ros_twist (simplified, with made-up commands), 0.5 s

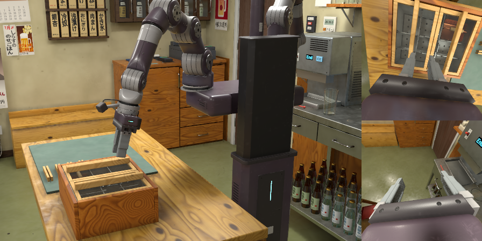R 370 -446 1181, 84 -22 -50, -11 -96 24, 94. L -214 592 1021, -1 25 -97, 100 0 -2, 34. Base. Camera -1387 914 1464, 88 -40 -28, -41 -91 0

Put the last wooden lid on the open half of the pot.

right_twist: {linear: {x: 0.001, y: -0.001, z: -0.001}, angular: {x: 0.00, y: 0.00, z: 0.00}}
right_gripper: {position: 0.094}
left_twist: {linear: {x: 0.076, y: -0.113, z: 0.061}, angular: {x: 0.00, y: 0.00, z: 0.00}}
left_gripper: {position: 0.034}
cmd_vel: {linear: {x: 0.000, y: 0.000}, angular: {z: 0.000}}
